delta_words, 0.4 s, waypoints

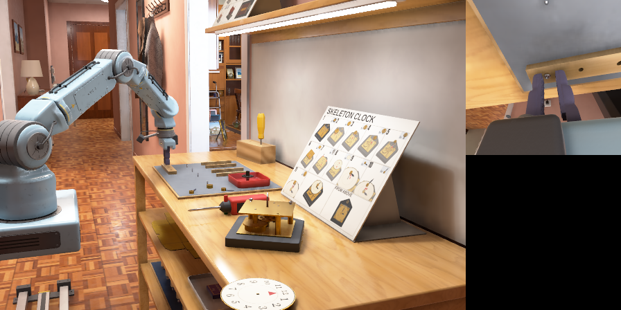R -247 350 1743, 1 100 1, 32 0 -95, 16. Base. Camera 387, 0 19 98, 100 0 0

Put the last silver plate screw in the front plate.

R down 2 near 1
